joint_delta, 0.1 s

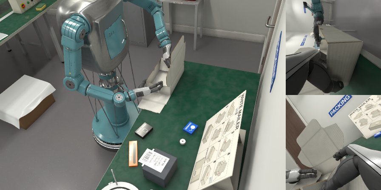R joints -10 13 -5 94 119 -42 -34, 392 -102 869, 14 98 -10, 98 -12 18, 96, tips 15 -9 124, 21 102 125, 6 102 126. L joints 38 47 -69 112 21 -28 -28, 459 106 845, 71 -2 -71, 0 100 -3, 40, tips 15 -19 124, 21 -75 125, 4 -74 125. Torso joints 338. Base. Camera 907 -1127 1880, -36 62 -69, 91 41 -10

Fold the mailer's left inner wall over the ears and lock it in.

R502502498498498503506500t500499500i500501500m496503499 L512498488490512498491499t500500500i500502501m500500500 B500500500
